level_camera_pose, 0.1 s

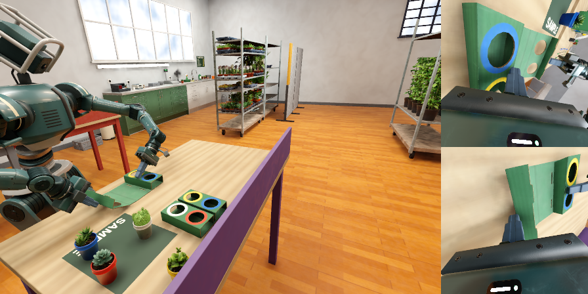R -489 458 651, 26 81 53, 36 -59 72, 0. L -393 449 845, -34 64 -69, -29 -77 -57, 0. Base. Camera 501, -2 36 93, 100 4 0
R378614413526581553536441572000 L402612461466564431471423443000 B500500500

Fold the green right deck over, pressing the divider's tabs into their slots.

R379612415529574560533433566000 L401614461466564431471424442000
